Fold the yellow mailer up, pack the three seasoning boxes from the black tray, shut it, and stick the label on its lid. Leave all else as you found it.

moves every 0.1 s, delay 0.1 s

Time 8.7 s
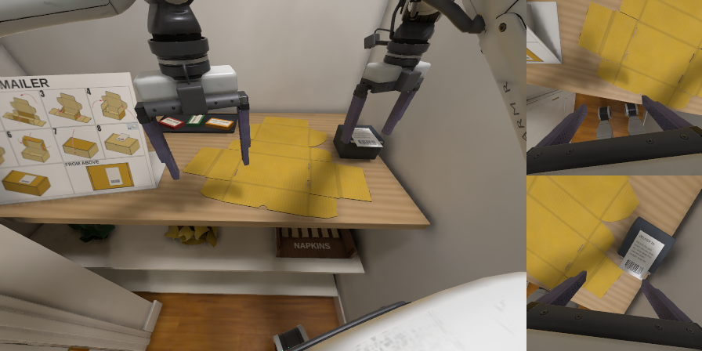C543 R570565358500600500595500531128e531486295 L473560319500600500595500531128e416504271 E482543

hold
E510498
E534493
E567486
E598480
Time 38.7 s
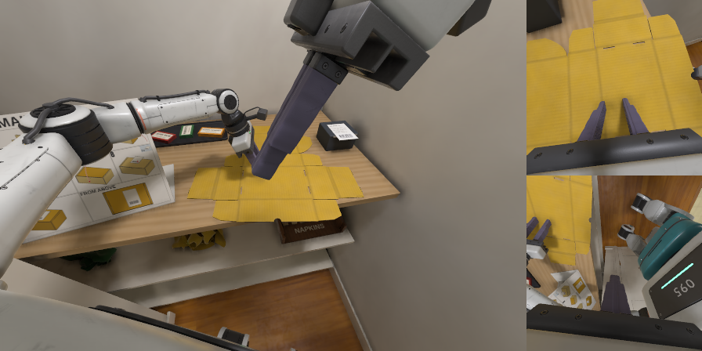C545 R498540290459591491507493401000e593494265 L499610366538593500501500400040e419540314 E513545

R508526511507503491500
R508527511508503491500e494491496
R509527511508503491500e494491496
R511526511507503492500e494493498
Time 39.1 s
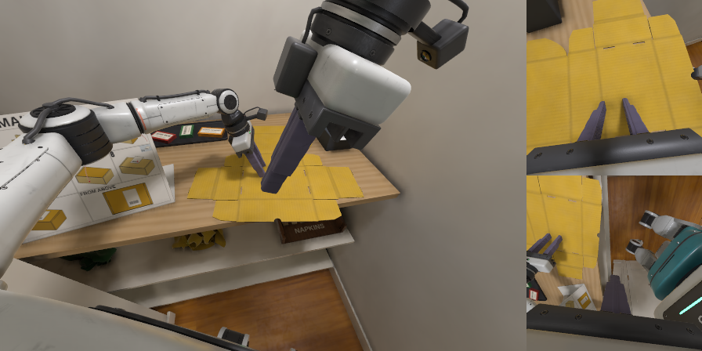C545 R502552294471596503502504400000e591490264 L499610366538593500501500400040e419540314 E513545

R512527512507503492500
R513528512507503491500
R514528512507503491500
R515527511507502491500
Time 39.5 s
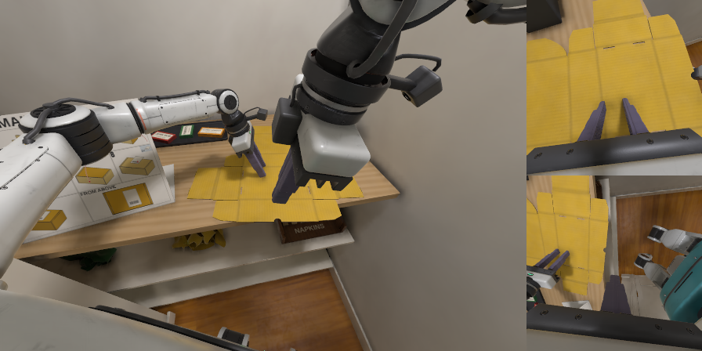C545 R507564298484598515499515401000e588489264 L499610366538593500501500400040e419541314 E513545

R516527510507502492500
R517528511507503492500
R517529511507503492500
R517528510508503492500e484494502
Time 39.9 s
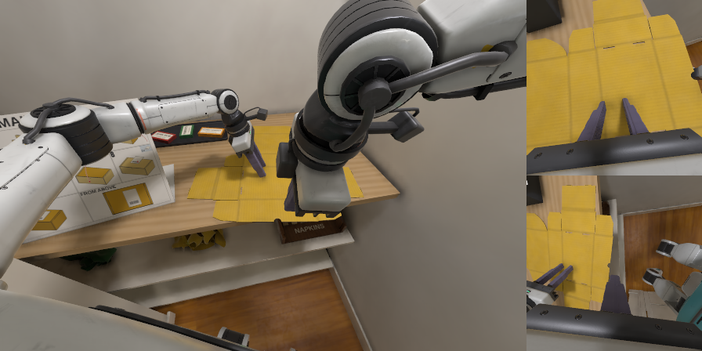C545 R514576303498597526498526403000e583487266 L499610366538593500501500400040e419541314 E513545

R518528509508502492500e482494502
R518527508508502492500
R518527507508502493500
R518527505508502493500
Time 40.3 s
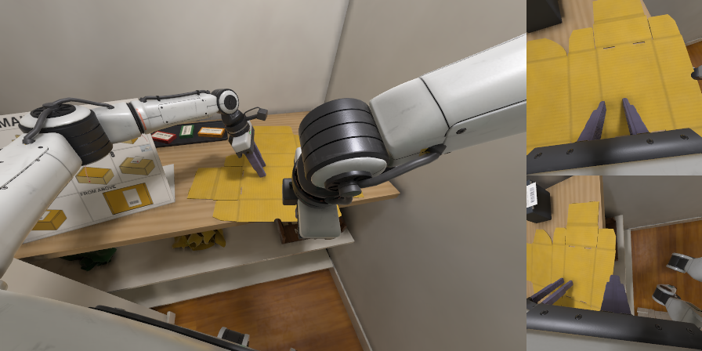C545 R522589306510592538499538408000e576486268 L499610366538593500501500400040e419540314 E513545

R517527504508502494500
R514525503509502495500
R512521501508501496500
R508514501505500498500
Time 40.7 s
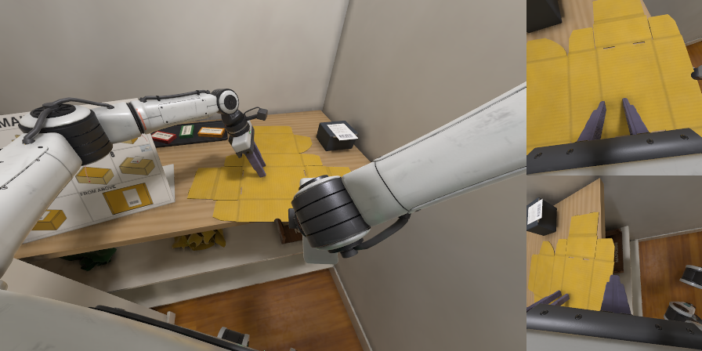C545 R529600307519585549500550414000e567489272 L499610366538593500501500400040e419540314 E513545

R504506501
R501503501
R500501501500501500500
hold
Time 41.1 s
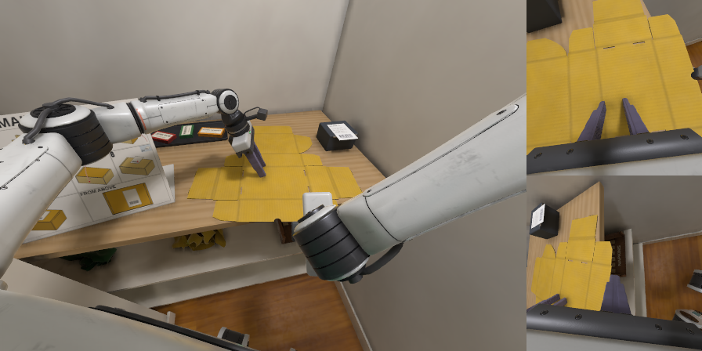C545 R530602307520583552500553415000e566490273 L499610366538593500501500400040e419541314 E513545

hold
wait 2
R501502503
hold
hold
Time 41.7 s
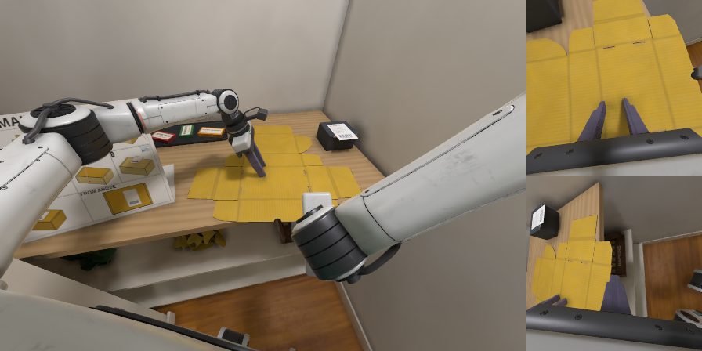C545 R530602307521583552500553415000e566490274 L499610366538593500501500400040e419540314 E513545

R500501502
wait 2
R500515507e493508507
R500529513
R501534516
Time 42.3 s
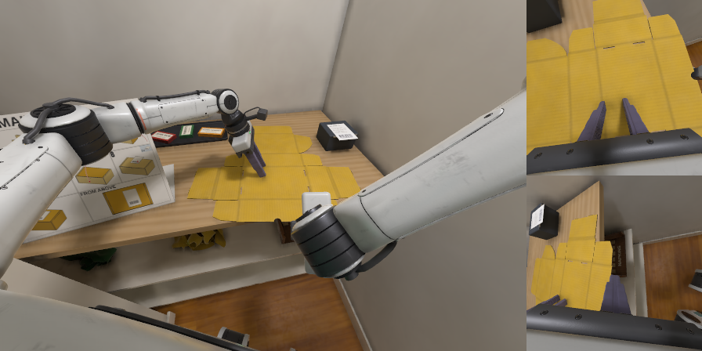C545 R530607309521583552500553415000e563494277 L499610366538593500501500400040e419541314 E513545

R501531516
R500521515
R500507514e506511505
R500489511500499500500e516500499
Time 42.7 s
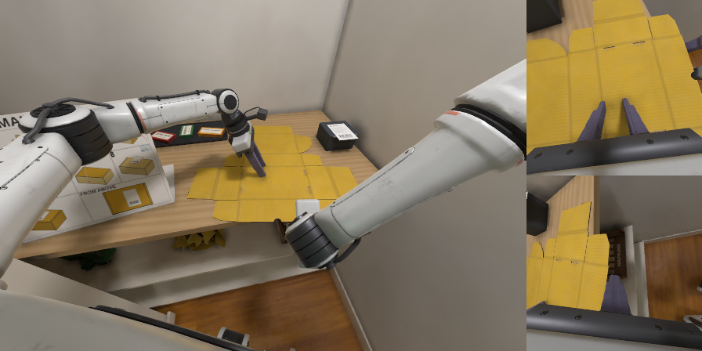C545 R530618315521583552500553415000e563503282 L499610366538593500501500400040e419540314 E513545

R500474509e516487491
R499467514
R499468518499500500500
R499470524494500500500
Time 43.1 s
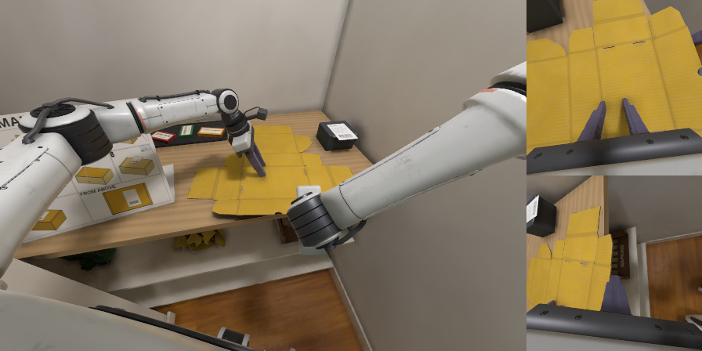C545 R531607319521583551500552415000e569496277 L499610366538593501501500400040e419540314 E513545

R499474528488500500500
R499481533485500501500
R499489536486500501500
R498500538492499501500
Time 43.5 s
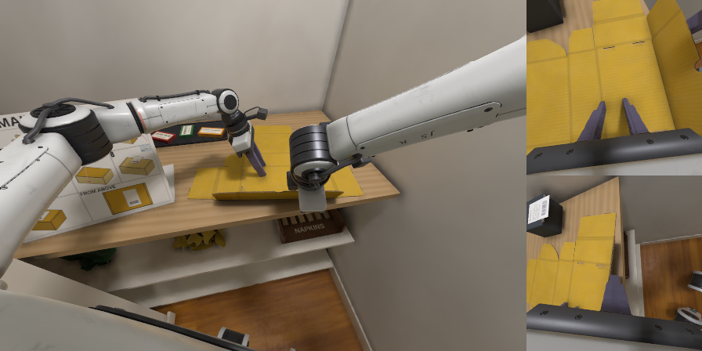C545 R531598331521591534500535406000e572498278 L499610367538593501502501400040e419540314 E513545

R498510538
R498517532
R499521526501500500500
R499519520
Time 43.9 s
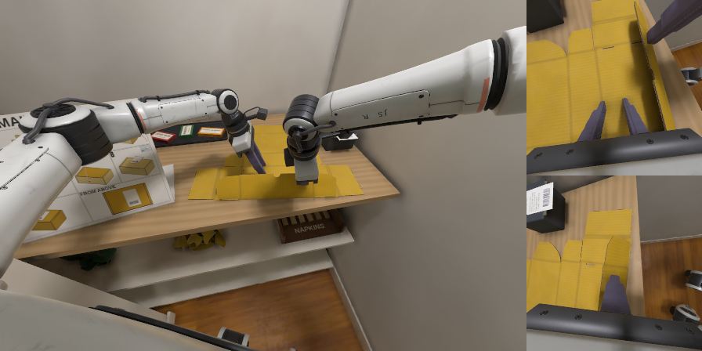C545 R530602345521593530500530405000e568508283 L499610367538592501501501400040e419541314 E513545

R500520515
R500522512
R500523510
R500522509
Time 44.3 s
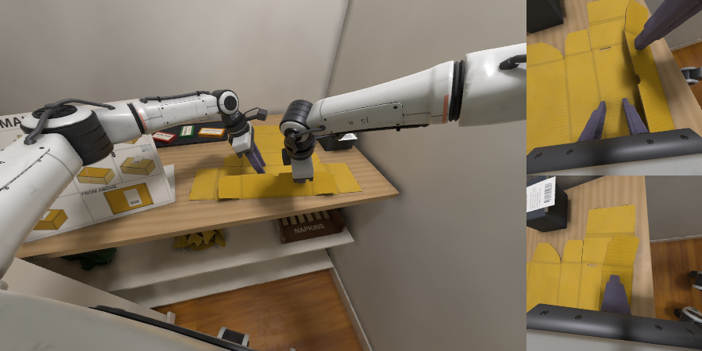C545 R530604349521593531500531405000e567510286 L499610368538593502501501400039e420541315 E513545

hold
hold
R500516506
R500506500
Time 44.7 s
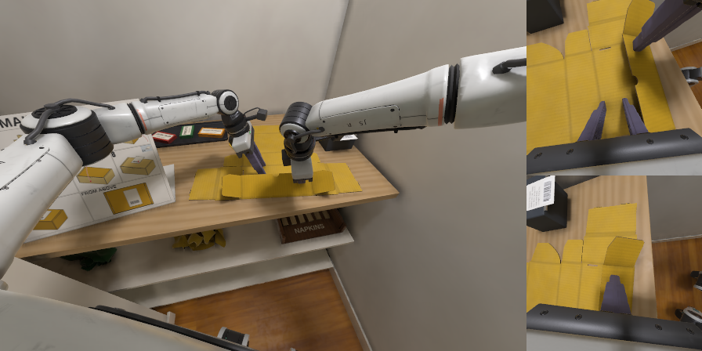C545 R530605350521593531500532405000e567511286 L499610367538592501501501400039e419541315 E513545

R500494492
R500485483e506480491 L500512498
R500480475
R500481469
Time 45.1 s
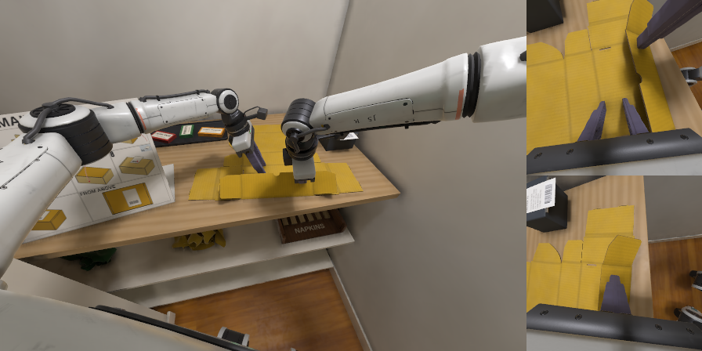C545 R530600344521593531500532405000e570503281 L499610366538592501501500400039e419540314 E513545

R500485463
R500490460
R500494462
R501498476
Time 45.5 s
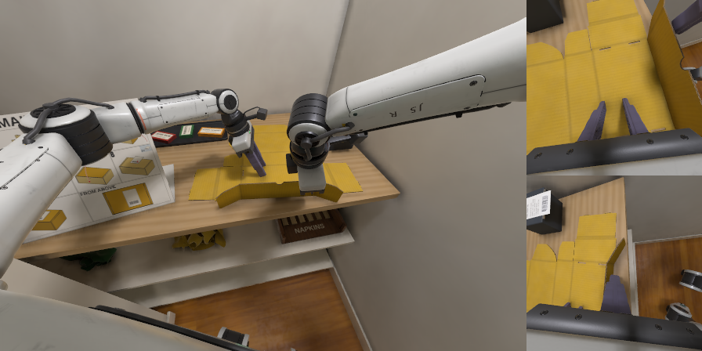C545 R530594328521593531501532405000e574495275 L499610366538592501501500400039e419541314 E513545

R501500492
hold
hold
R502504515499499500500
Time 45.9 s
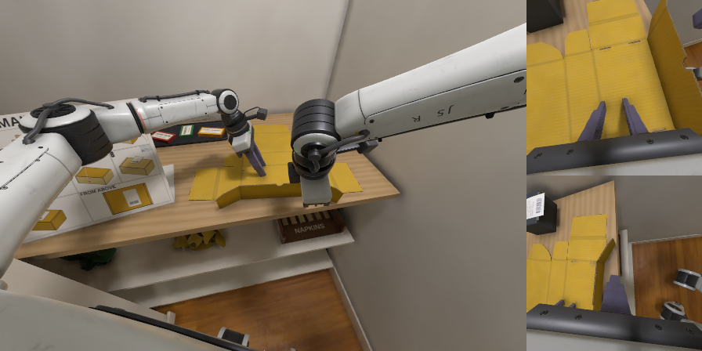C545 R530594324521593531500532405000e575494274 L499610366538592501501500400039e419541314 E513545

R503506529499497500500e498510507
R504507534500496500500
R503508534500497500500
R501511535500498500500
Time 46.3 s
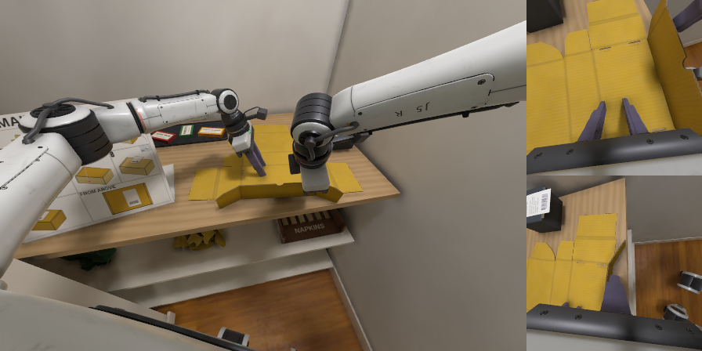C545 R531596335520593531504531405000e574500278 L499610366538592501501500400039e419540314 E513545

R500515536
R499519532
R499520526
R500518519
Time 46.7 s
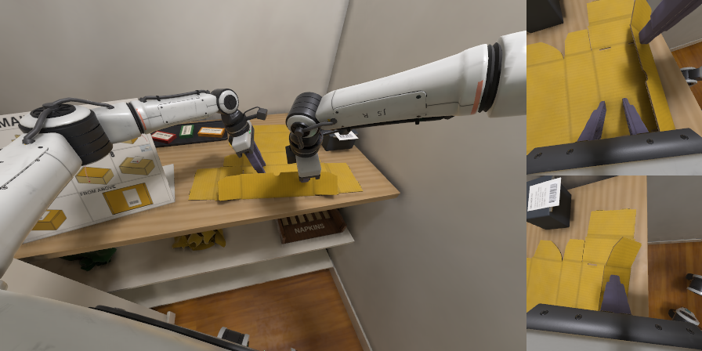C545 R531602349519593530505530405000e569509284 L499610366538592501501501400039e419540314 E513545

R499517514
R500519511
R500519510
R500514507
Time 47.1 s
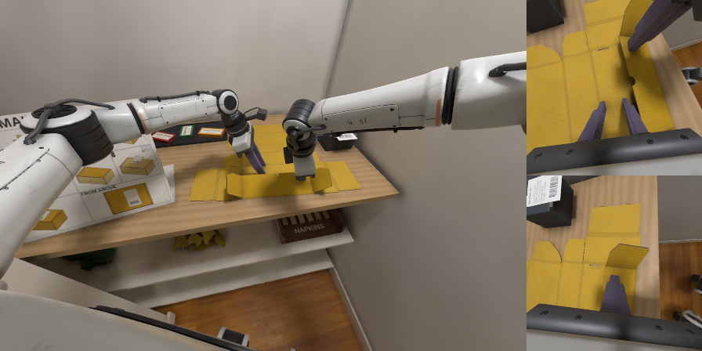C545 R531606353520593531505530405000e567513286 L499610367538592501501501400039e419541315 E513545

hold
R500512506
R500511506
hold
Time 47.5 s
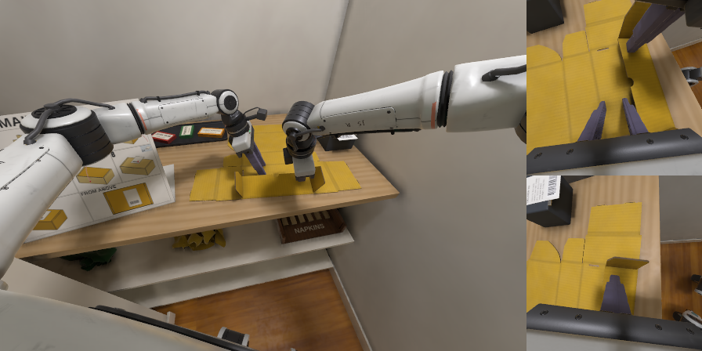C545 R531606353520593531505530405000e567513286 L499610367538592501501501400039e419541315 E513545

hold
R500501500
R501492493
R501483484
R501479476e510474487
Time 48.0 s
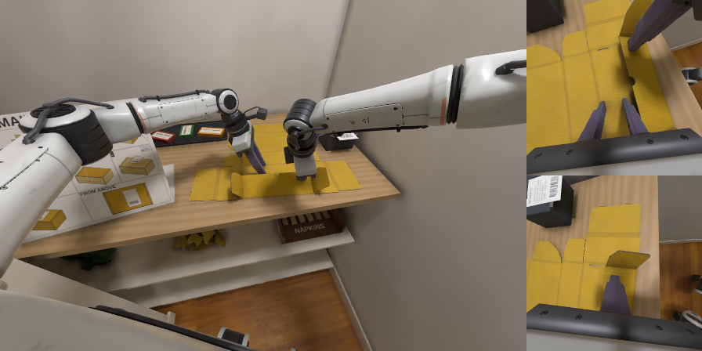C545 R531603350519593531505531405000e570508283 L499610366538592501501501400039e419540314 E513545

R502480469
R502485462
R502490459
R502494462
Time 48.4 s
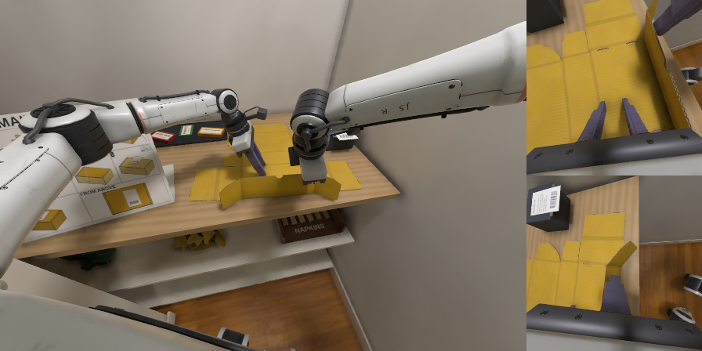C545 R532595335519593532506532405000e576497276 L499610367538592501501501400039e419541314 E513545

R501498477
R501500492
hold
hold
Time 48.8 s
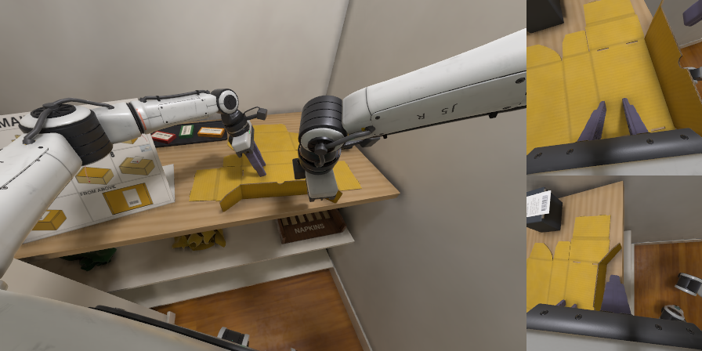C545 R532594327519593532506531405000e577495274 L499610367538592501501501400039e419541314 E513545

hold
hold
hold
R499501500
hold
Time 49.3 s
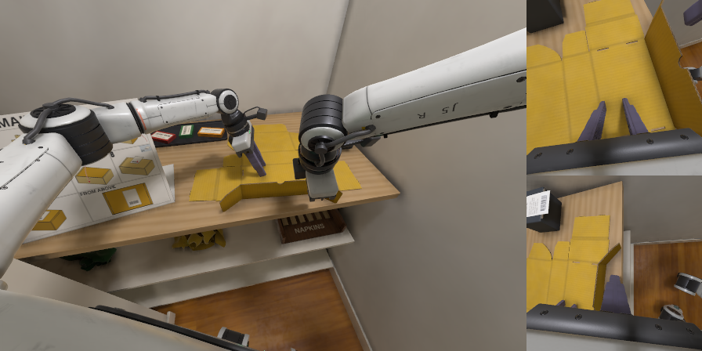C545 R532594327519593531505531405000e577495274 L499610367538592501501501400039e419541314 E513545

R500501501
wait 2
R506505495506497502500
R511508489511494504500
R515505487510492506500e527490481
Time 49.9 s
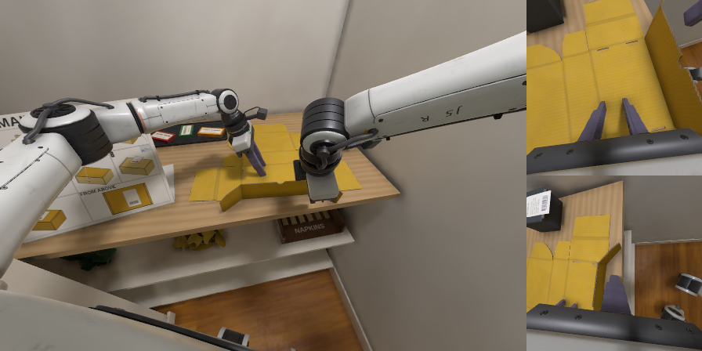C545 R534595325517591538508537407000e582493271 L499610366538592501501500400039e419541314 E513545

R518500491507491506500e536496478
R523493500500492507500e550511477
R529489510492495507500e549518477
R525490515488499507500e531515486
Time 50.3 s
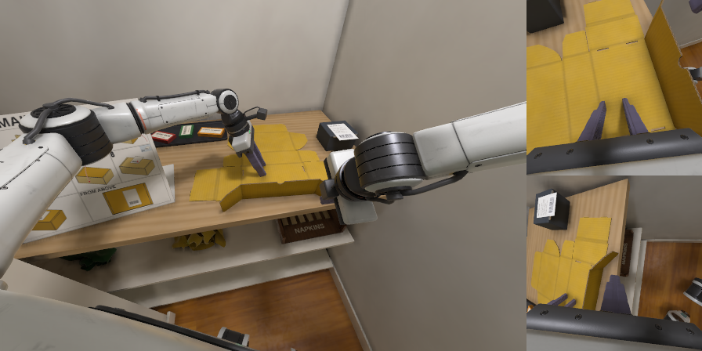C545 R543593323502590544514543411000e601496261 L499610367538592501501501400039e419541314 E513545

R513492515487501507500e512511498
R501493513487503504500
R493493510488503501500
R492495506492502500500
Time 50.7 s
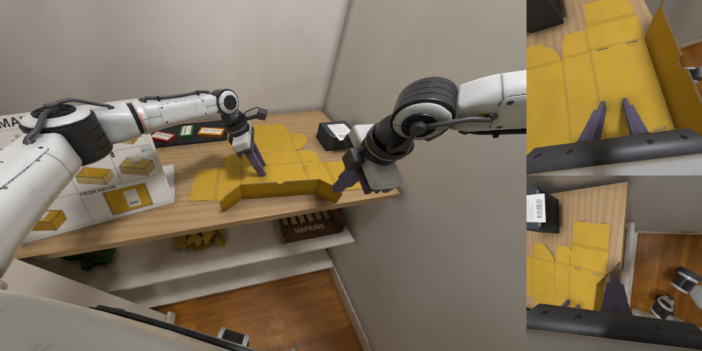C545 R547589328496596526509526404000e601499264 L499610367538592501501501400039e419541314 E513545

R496499503496501500500
hold
hold
R500515501
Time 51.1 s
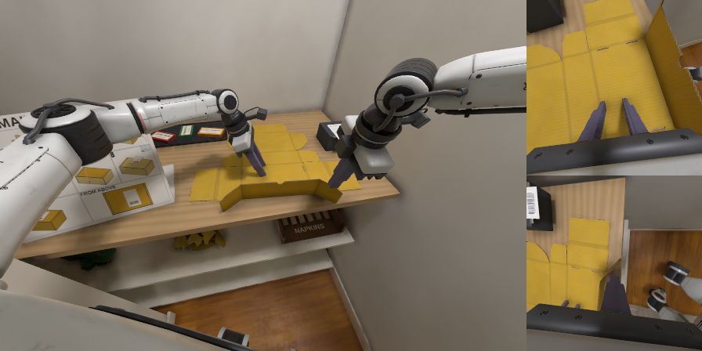C545 R545588329496598520508521402000e599500265 L499610367538592501501501400039e419541314 E513545

R500529501
R500534501
R500533502
R501534501
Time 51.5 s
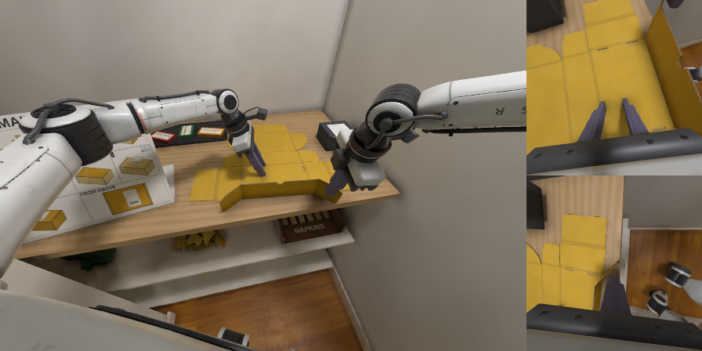C545 R545600329496598520508521403000e599505269 L499610367538592501501501400039e419541314 E513545

R502531502
R508519508502500501500e510518501
R515507515504500502500
R517501520507500503500
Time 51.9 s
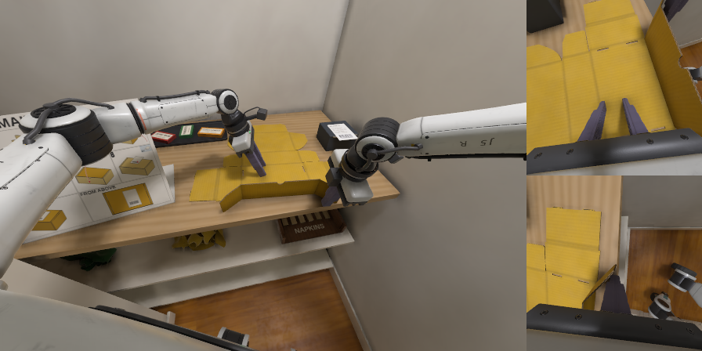C545 R548610332495597522508523403000e602512270 L499610367538592501501501400039e419541314 E513545

R512499523510501503500
R507498524509501502500
R502497523506500501500
R497496524504500500500
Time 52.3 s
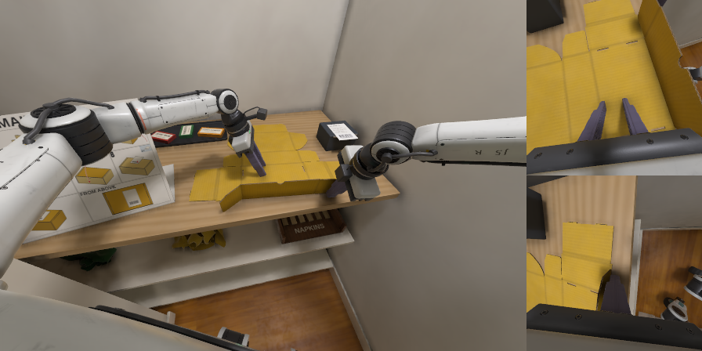C545 R552609341492594534506535406000e604514269 L499610367538592501501501400039e419541314 E513545

R492496524
R488496522499500499500
R485497519495500499500
R484499514492500499500
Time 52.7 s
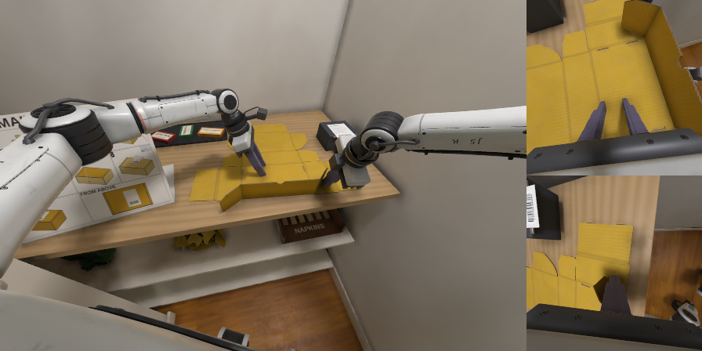C545 R548607350493594534507535406000e597516275 L499610367538592501501501400039e419541314 E513545

R486500509491500499500
R487501506491500498500
R486501505490499497500
R481500502487499497500
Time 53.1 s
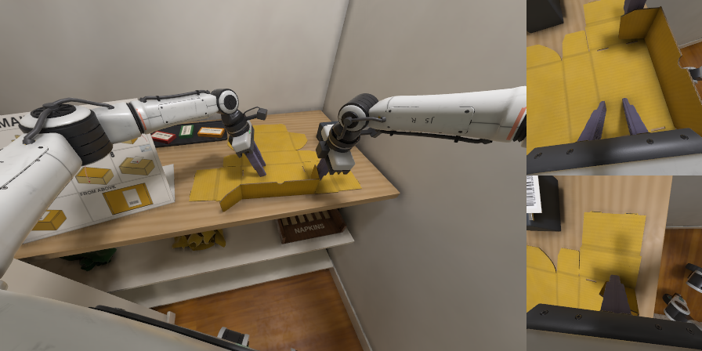C545 R542607354495598520508521402000e585520283 L499610367538592501501501400039e419541314 E513545

R476500499485500497500
R476499494490500497500
R479499490
R485500490500500499500
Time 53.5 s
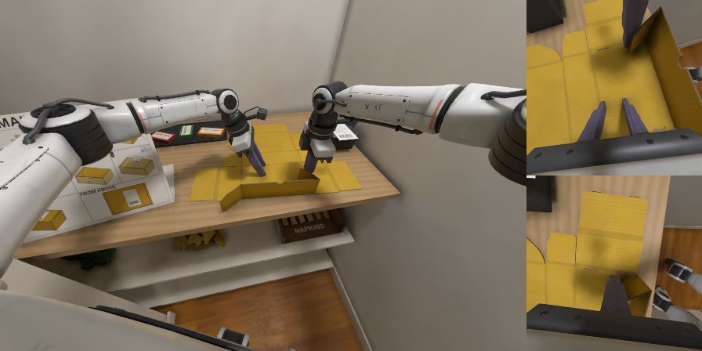C545 R532606352499600503509504400000e572523287 L499610366538592501501500400039e419541314 E513545

R489501490
R493501494
R498501498
hold
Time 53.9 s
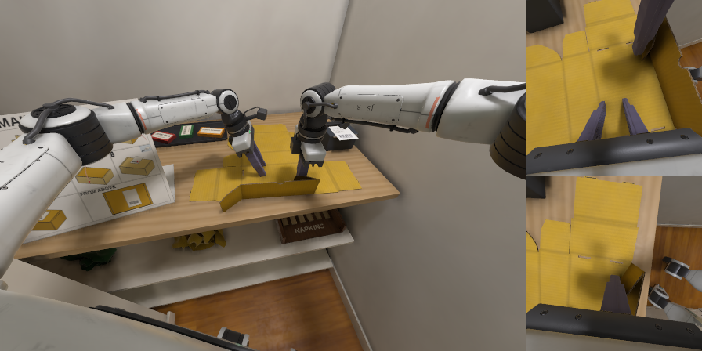C545 R528606348500600504509504400000e572522287 L499610367538592501501501400039e419541314 E513545

R503501503
R512501511
R522501517
R531501514
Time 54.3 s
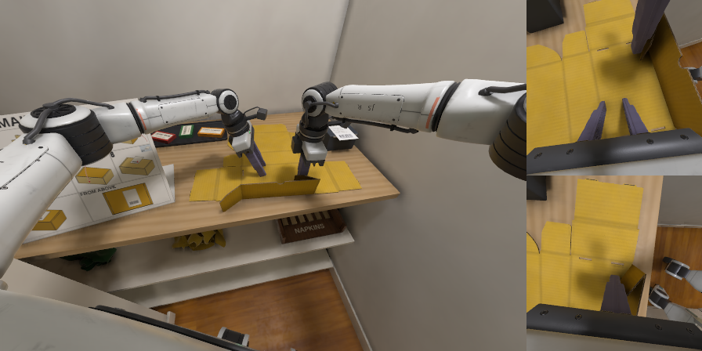C545 R532606351500600504509504400000e572524287 L499610367538592501501501400039e419541314 E513545

R535498507e516497496
R526484502
R512468500
R505461499
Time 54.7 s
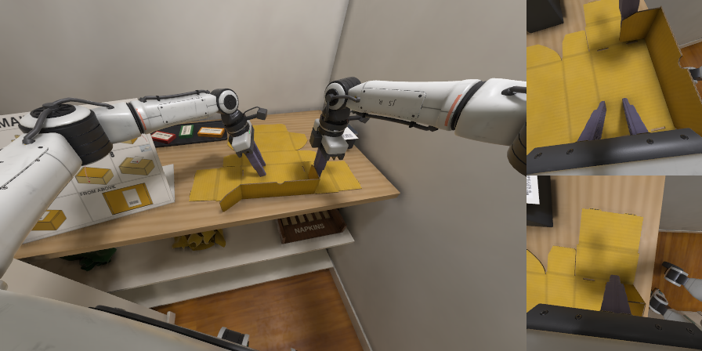C545 R543601354499600504509504400000e578519285 L499610367538593501501501400039e419541314 E513545

R504463499
R503478500
hold
hold
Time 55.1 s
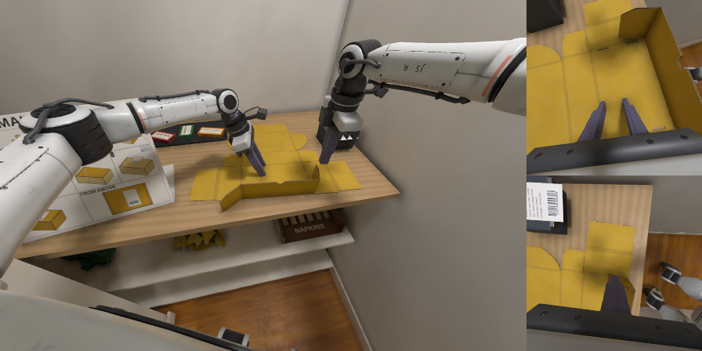C545 R545588353500600504509504400000e578515283 L499610367538592501501501400039e419541314 E513545

hold
hold
hold
R503496508502493498500
R506491514504486496500
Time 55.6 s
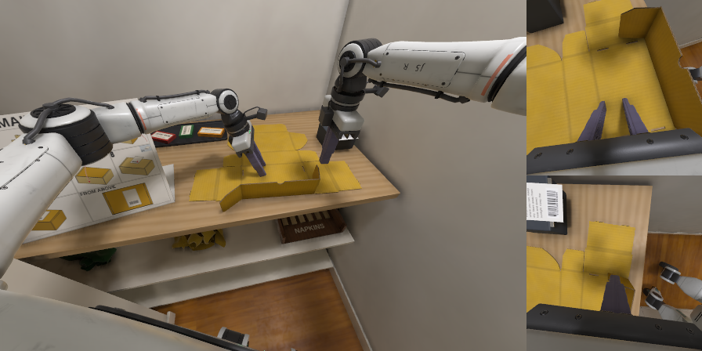C545 R545588353500600504510504401000e578515284 L499610367538592501501501400039e419541314 E513545

R506490516505484495500
R506492516505484495500
R507494516505483495500
R506496516505483495500
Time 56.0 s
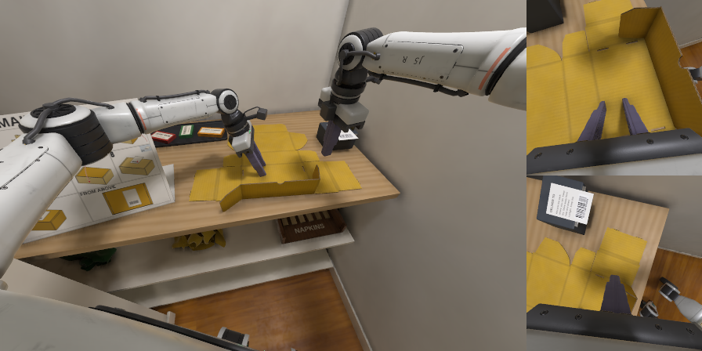C545 R548583360505599512535510407000e576514284 L499610367538592501501501400039e419541314 E513545

R506497516505484496500
R506498517505484496500
R506500516504484495500
R505502516504484495500
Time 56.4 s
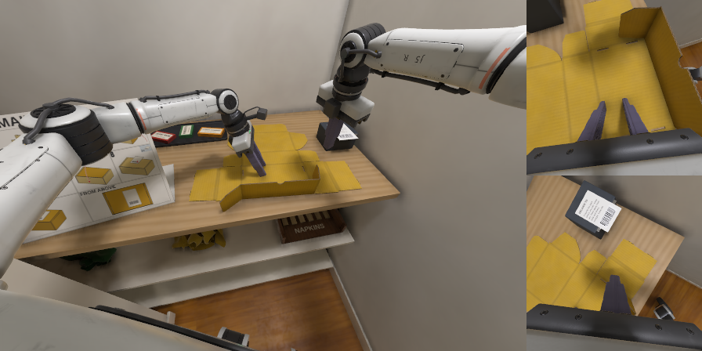C545 R551582367508597521558513420000e576514284 L499610367538592501501501400039e419541314 E513545

R505503516505484495500
R506504516505484496500
R506505516505484496500
R506506516505484495500
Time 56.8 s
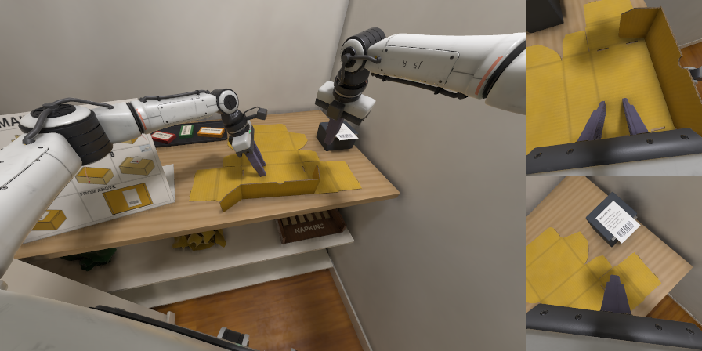C545 R553583373508595530577513438000e577516284 L499610367538592501501501400039e419541314 E513545

R505507516505484495500
R504509516505484496500
R505510516505484496500
R505511516505484495500
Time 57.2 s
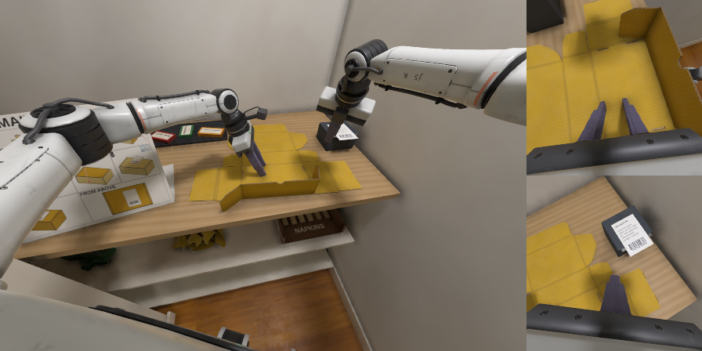C545 R555586380506592539591511460000e580519284 L499610367538592501501501400039e419541314 E513545

R505512516505484495500e504507500
R504514515505484496500
R505515515505484496500
R505517515505484496500
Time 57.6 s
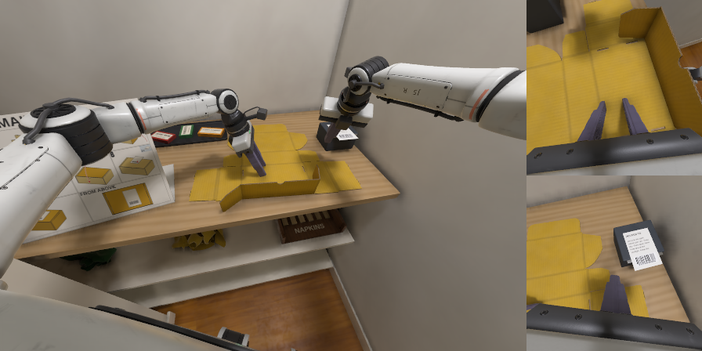C545 R557591386501588547599506485000e582524285 L499610367538592501501501400039e419541314 E513545

R504518515505485496500
R503518513504487496500
R503512509503491497500
R501506505
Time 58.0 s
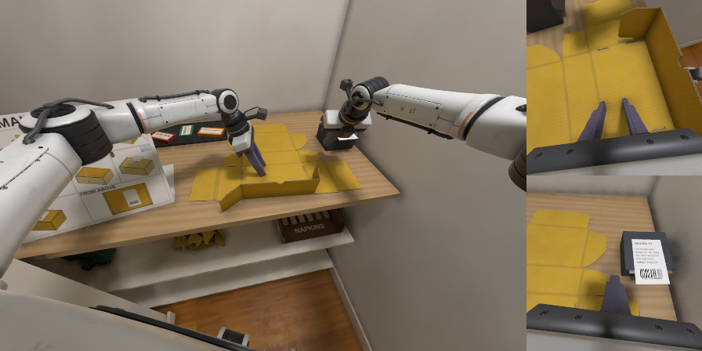C545 R558598392496585552600501507000e582531285 L499610367538592501501501400039e419541314 E513545

R501502503500499500500
hold
R500501501500500500500
hold
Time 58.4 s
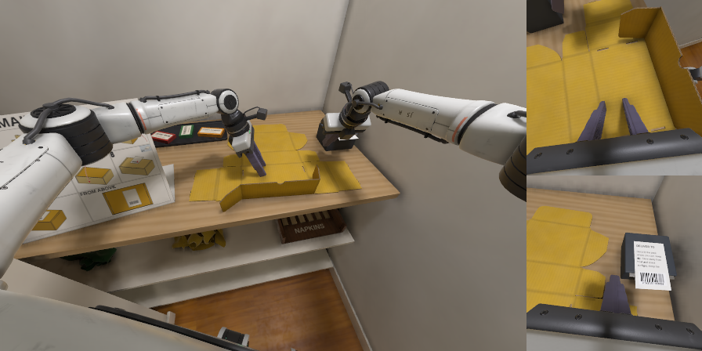C545 R559599393495585553600500509000e582531285 L499610367538592501501501400039e419541314 E513545

hold
R499512501
R498523501
R497528501
